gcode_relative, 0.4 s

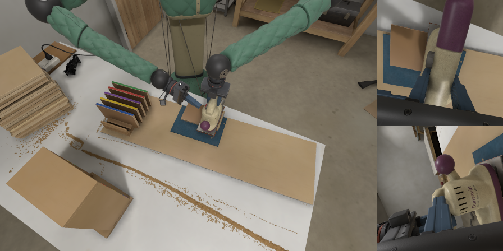R 812 -16 973, 61 76 -22, -14 -17 -98, 0. L 790 57 960, 1 1 -100, 44 90 1, 34. Base. Camera 1306 -76 1669, -49 1 -87, 8 100 -3

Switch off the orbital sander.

T1 G91 G1 X-4.1 Y-8.2 Z-0.4 A0.0 B0.0 C0.0 S0.3
T2 G91 G1 X-4.1 Y-7.9 Z-0.1 A0.0 B0.0 C0.0 S24.4
